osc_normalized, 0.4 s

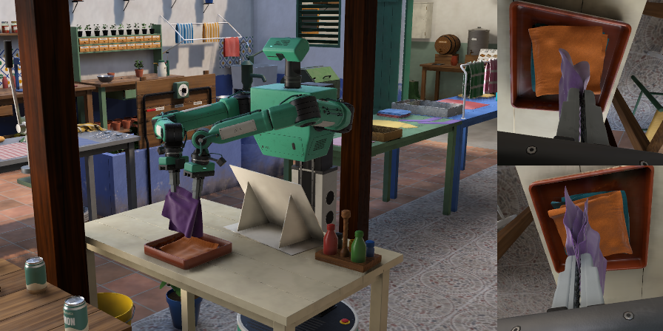R 702 -65 240, 12 13 -98, -99 4 -12, 3. L 707 52 238, 11 -7 -99, 99 -4 11, 3. Base. Camera 2280 1621 887, -74 -63 -24, -64 77 -1

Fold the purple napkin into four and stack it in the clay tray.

[0.333, 0.028, -0.108, -0.001, -0.071, 0.007, 0.95, 0.327, 0.022, -0.104, 0.006, -0.082, -0.008, 0.90, 0.000, 0.000, 0.000]
